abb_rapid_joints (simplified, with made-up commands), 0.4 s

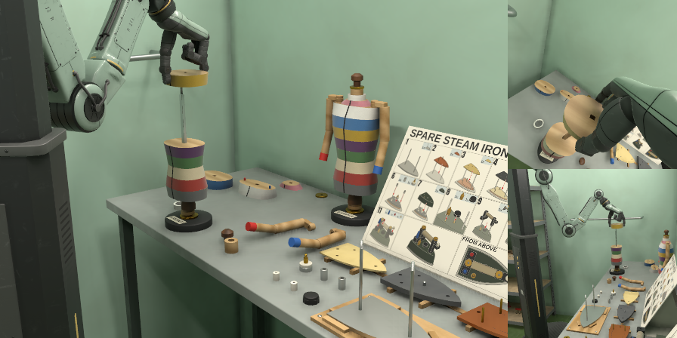R joints 26 14 128 -12 -106 18, 525 -240 391, 5 4 -100, 64 -77 1, 58, tips 21 4 149, 19 109 150, 8 54 75, -13 52 68. Torso joints 792. Base. Camera -1074 -469 598, 96 4 -27, 4 -100 -2
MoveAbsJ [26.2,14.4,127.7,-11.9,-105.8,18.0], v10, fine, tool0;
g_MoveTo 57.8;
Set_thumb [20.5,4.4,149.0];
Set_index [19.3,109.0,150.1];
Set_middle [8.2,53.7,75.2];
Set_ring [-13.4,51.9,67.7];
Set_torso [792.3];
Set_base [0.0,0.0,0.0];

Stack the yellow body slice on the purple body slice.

MoveAbsJ [24.5,13.6,128.5,-12.8,-106.6,19.1], v40, fine, tool0;
g_MoveTo 42.8;
Set_thumb [19.5,22.4,149.0];
Set_index [20.4,91.6,150.4];
Set_middle [8.2,53.7,75.1];
Set_ring [-13.4,52.0,67.7];
Set_base [-0.1,0.0,0.0];
